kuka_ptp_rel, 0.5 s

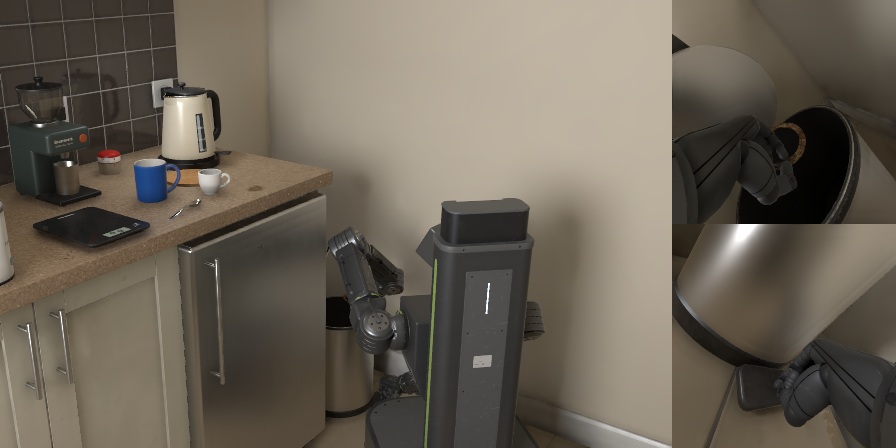R joints 50 2 -107 45 -32 -22 117, 567 61 25, 31 18 -93, 81 47 36, 0, tips 18 37 67, 15 40 104, 5 36 63, -8 34 56, -19 32 50. L joints 122 8 -142 97 72 -75 132, 594 154 373, 22 22 -95, -68 -67 -31, 0, tips 14 -29 91, 16 -45 91, 5 -38 54, -8 -35 48, -18 -35 44. Torso joints 95. Camera -1706 630 1512, 93 -16 -34, -17 -99 1

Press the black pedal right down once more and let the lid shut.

R: SET_index({index_x 0.0, index_y 0.4, index_z -0.3})
L: PTP_REL {A1 -0.39, A2 -0.15, A3 -0.03, A4 -0.56, A5 -0.08, A6 0.13, A7 -0.14}
